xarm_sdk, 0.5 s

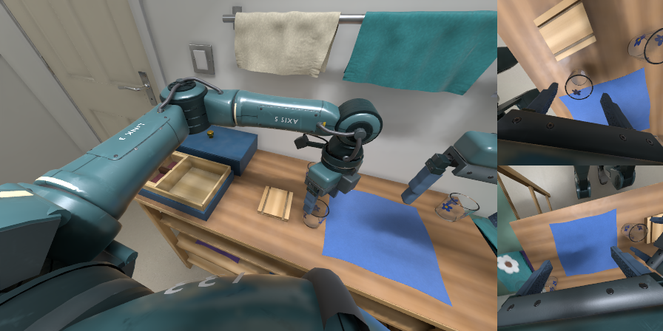R 380 -222 200, 0 0 -100, 0 100 0, 110. L 404 -42 96, 0 -2 -100, 81 -59 1, 80. Base. Head 22 42. Camera 107 31 434, 69 28 -67, 38 -93 0
right.set_servo_cartesian([379.6, -222.3, 200.2, 179.9, 0.0, -180.0])
right.set_gripper_position(850)
left.set_servo_cartesian([403.6, -41.8, 96.4, 179.4, 1.1, 53.9])
left.set_gripper_position(619)
base.move(0.0, 0.0, 0.0)
head.move(22.1, 42.0)

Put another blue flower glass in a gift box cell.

right.set_servo_cartesian([386.2, -304.5, 197.4, 180.0, 0.0, -180.0])
left.set_servo_cartesian([403.4, -40.5, 96.5, 180.0, 0.0, 54.0])
base.move(0.0, -0.1, 0.0)
